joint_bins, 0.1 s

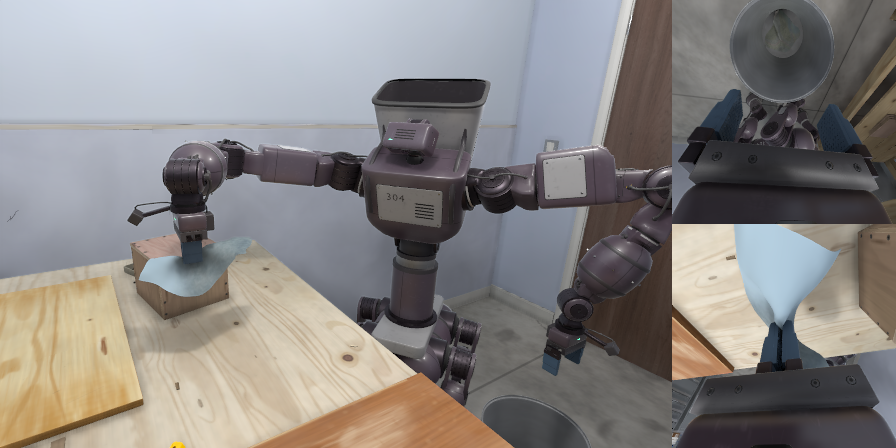R joints 104 71 -73 78 -83 91 -112, 766 -336 1029, 0 0 -100, -60 -80 0, 3. L joints 69 104 -123 131 -157 29 -44, 276 468 700, 1 0 -100, 81 -59 0, 94. Torso joints 147. Camera 1365 260 1349, -88 -38 -29, -41 91 3

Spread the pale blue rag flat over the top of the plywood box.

128 136 129 129 129 132 132 13 128 128 128 128 128 128 128 255 128
